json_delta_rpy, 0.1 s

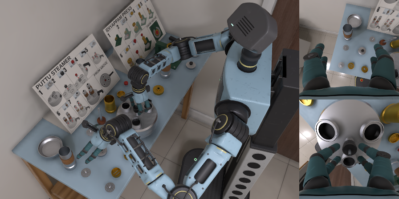R 455 19 887, 0 0 -100, 72 -70 1, 42, tips 19 -29 131, 19 29 131, -19 30 131, -19 -30 131. L 555 322 1011, 58 -2 -82, -4 -100 0, 112, tips 19 66 131, 19 -66 131, -19 -66 131, -19 66 131. Base. Camera 187 820 2022, 16 -59 -79, -96 -26 0

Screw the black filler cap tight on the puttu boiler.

{"right": {"position": {"x": 3.1, "y": -1.0, "z": 0.0}, "rotation": {"roll": -0.1, "pitch": -0.1, "yaw": 12.3}, "middle": {"middle_x": 0.0, "middle_y": -1.2, "middle_z": 0.6}}}
